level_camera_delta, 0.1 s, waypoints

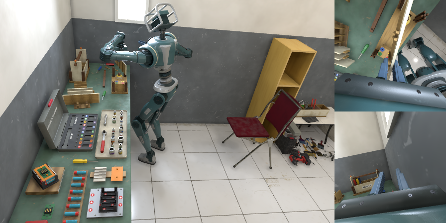R -185 856 2493, -97 -20 10, 10 0 99, 31. L -308 870 2019, 0 100 0, 88 0 47, 13. Base. Camera 1143, 6 56 83, 99 -11 0

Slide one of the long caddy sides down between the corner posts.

R500500500499499499500 L529531544501526500487 B500500500
